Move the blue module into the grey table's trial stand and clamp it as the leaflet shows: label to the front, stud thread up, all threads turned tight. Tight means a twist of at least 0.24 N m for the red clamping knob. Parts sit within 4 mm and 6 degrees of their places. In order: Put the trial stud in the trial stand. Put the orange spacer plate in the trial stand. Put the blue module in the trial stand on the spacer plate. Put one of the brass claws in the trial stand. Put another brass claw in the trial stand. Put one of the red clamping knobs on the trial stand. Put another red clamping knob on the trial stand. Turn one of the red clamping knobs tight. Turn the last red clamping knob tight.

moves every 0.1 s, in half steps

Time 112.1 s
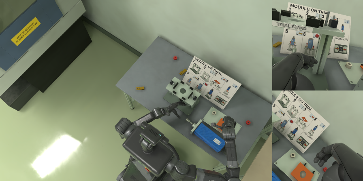C566 R602920359495600503549500587042t515518624i523575625m506575625r490540566l478540559e599909267 L538980403574562476457517411096t515512623i521394624m504394625r487393622l472396602e422973362

R534464475492528494500e504494513
R526472478493522496500e503498511
R517478483496518499500e501500510
R511486489497512497500e500500506
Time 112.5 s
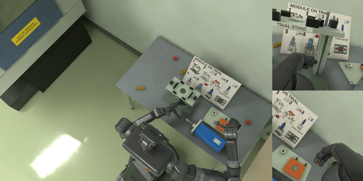C566 R608915355497600500561502579042t515518624i523575625m506575625r490540566l478540559e599908269 L538980403574562476457517411096t515512623i521394624m504394625r487393622l472396602e422973362

R504492496499506499500
hold
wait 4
R497498500
hold
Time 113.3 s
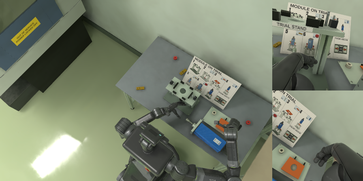C566 R608914354498600500562502578042t515518624i523575625m506575625r490540566l478540559e599908270 L538980403574562476457517411096t515512623i521394624m504394625r487393622l472396602e421973362

R497498500
hold
hold
R501510504t500494500i500506500m500506500
R505526511t500489500i500511500m500512500
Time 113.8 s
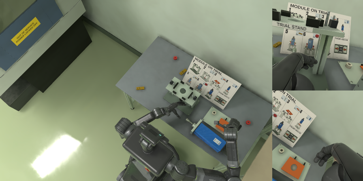C566 R608916354498600500562502578047t515516624i523578625m506578625r490540566l478540559e599908269 L538980403574562476457517411096t515512623i521394624m504394625r487393622l472396602e421973362

R512552519t500484500i500516500m500516500
R518572527t500482500i500517500m500518500
R522590531t500482500i500516500m500518500
R525598534500502500500t500485499i500514499m500515500
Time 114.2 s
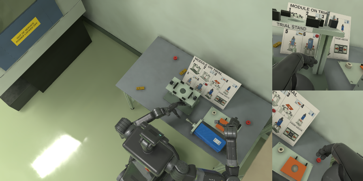C566 R612930359497600499562502578091t515494625i524600626m506600626r490540566l478540559e598913269 L538980403574562476457516411096t515512623i521394624m504394625r487393622l472396602e422973362

R524602533i500509499
R522604531t500496499
R519604529
R517604526
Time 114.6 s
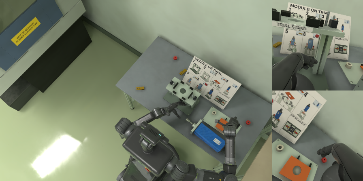C566 R617950365497600499563503578096t515488623i524604625m506606625r490540566l478540559e596921271 L538980403574562476457516411096t515512623i521394624m504394625r487393622l472396602e422973362

R518606524
R518606524
R518606524
R517604523e486534520
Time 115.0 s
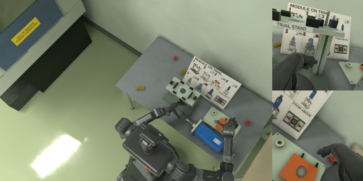C566 R620971369497600499563503578096t515488623i524604625m506606625r490540566l478540559e593929273 L538980403574562476457516411096t515512623i521394624m504394625r487393622l472396602e422973362

R515600521500498497500
R514590520
R510568519
R507544513
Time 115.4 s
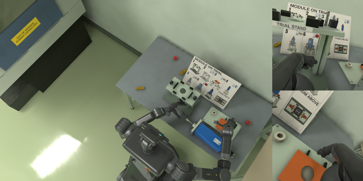C566 R623987373498600499562502579096t515488623i524604625m506606625r490540566l478540559e590935278 L538980403574562476457516411096t515512623i521394624m504394625r487393622l472396602e422973362

R503520506
hold
hold
hold
hold
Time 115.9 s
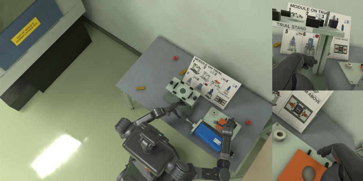C566 R624989373498600499562502578096t515488623i524604625m506606625r490540566l478540559e589936279 L538980403574562476457517411096t515512623i521394624m504394625r487393622l472396602e422973362

R499506501
R499514501
R497526503500502497500
R499532504
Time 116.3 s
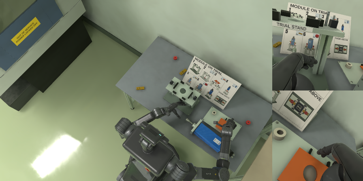C566 R624993374499600499563501578096t515488623i524604625m506606625r490540566l478540559e588937279 L538980403574562476457516411096t515512623i521394624m504394625r487393622l472396602e422973362

R497532503
R499522501
R499510501
hold
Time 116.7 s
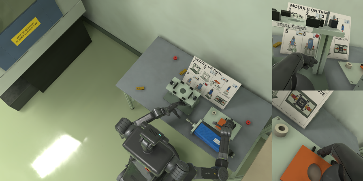C566 R624997374499600499563501578096t515488623i524604625m506606625r490540566l478540559e587939280 L538980403574562476457516411096t515512623i521394624m504394625r487393622l472396602e422973362

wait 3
Rt500504501i500497501m500498500
Rt500509502i500492501m500492500
Rt500513501i500489500m500488500
Rm500488500
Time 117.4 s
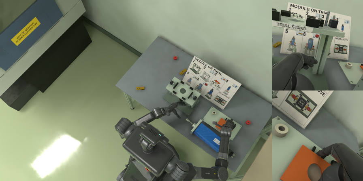C566 R624997374499600499563501578091t515492624i523598627m506599625r490540566l478540559e587939280 L538980403574562476457516411096t515512623i521394624m504394625r487393622l472396602e422973362

Rt500503502i500504499m500501500
Rt500511503i500502501m500500501r500501498l501500499
Rt500517502i499496502m500495500r500500497l501500497
Rt500519503i499492502m500491500
